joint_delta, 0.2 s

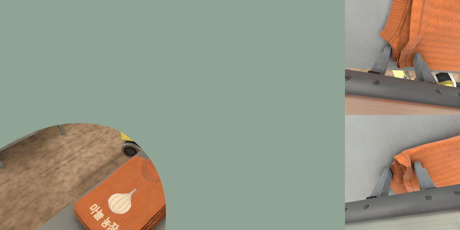R joints 111 13 -117 79 -64 85 91, 474 -80 18, -10 -15 -98, -55 -81 18, 47. L joints 106 30 -99 125 -74 72 58, 289 35 18, -10 -15 -98, -56 -81 18, 46. Torso joints 241. Base. Camera 311 -1092 750, -14 82 -56, 99 12 -8

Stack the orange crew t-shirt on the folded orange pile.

R500492494494502516500493 L491505504498504490493493 B500500500
